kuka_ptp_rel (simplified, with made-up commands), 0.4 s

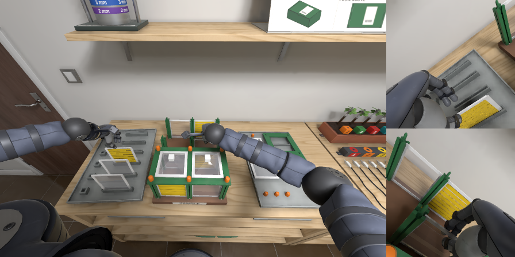R joints 66 5 -83 82 27 -69 63, 587 111 163, 13 2 -99, 94 33 13, 0, tips 15 39 124, 24 54 125, 6 54 125, -10 43 56, -22 42 51. L joints 72 99 -93 117 50 -45 58, 423 499 183, 0 0 -100, -94 -35 0, 21, tips 15 -29 125, 23 -65 126, 6 -64 125, -10 -40 66, -21 -39 60. Torso joints 837. Base. Head 18 44. Camera 127 26 692, 68 22 -70, 31 -95 0

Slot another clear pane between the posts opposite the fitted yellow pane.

R: PTP_REL {A1 -0.02, A2 0.08, A3 0.00, A4 0.23, A5 -0.08, A6 -0.12, A7 0.08}
R: GRIP(18.8)
R: SET_thumb({thumb_x -0.3, thumb_y -8.5, thumb_z 0.2})
R: SET_index({index_x -0.4, index_y 8.4, index_z 0.1})
R: SET_middle({middle_x -0.5, middle_y 9.5, middle_z 0.1})
R: SET_ring({ring_x 0.3, ring_y -1.5, ring_z 3.9})
R: SET_little({little_x -0.6, little_y -0.6, little_z 2.2})
L: PTP_REL {A1 0.01, A2 0.13, A3 -0.01, A4 0.16, A5 -0.08, A6 0.01, A7 0.07}
L: GRIP(20.5)
